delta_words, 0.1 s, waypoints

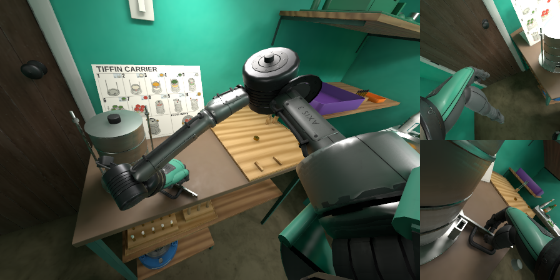R -71 417 290, 8 98 18, 46 -20 86, 8, tips 15 35 124, 24 58 125, 6 58 125, -10 40 66, -21 39 60. L -412 158 76, 0 100 0, 57 0 -82, 96, tips 15 12 123, 21 -106 124, 4 -106 125, -13 -107 122, -28 -104 102. Base. Head -35 29. Camera 440, 7 62 78, 99 -12 0

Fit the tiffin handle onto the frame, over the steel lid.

R up 1 tipaway 0 close 8t500505500i500493500m500499500r500500500l500500498 L right 0 B501500500 E501500
